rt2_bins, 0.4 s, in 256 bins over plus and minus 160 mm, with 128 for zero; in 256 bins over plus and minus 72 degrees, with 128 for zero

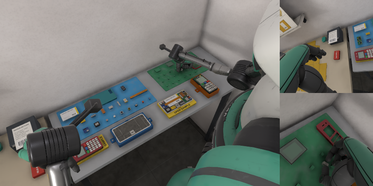R 423 -523 3, 0 0 -100, -19 -98 0, 3, tips 18 34 106, 18 61 108, 6 43 74, -10 40 66, -21 39 60. L 415 274 340, 0 0 -100, -100 0 0, 96, tips 15 12 123, 21 -106 124, 4 -106 125, -12 -107 122, -28 -104 102. Base. Camera 116 328 812, 39 -53 -75, -83 -56 -3

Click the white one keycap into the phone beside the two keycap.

0 129 134 129 128 128 128 247 128 128 128 128 128 128 128 128 128 128 128 128 128 128 128 128 128 128 128 128 128 0 128 128 128 128 128 128 128 128 128 128 128 128 128 128 128 128 128 128
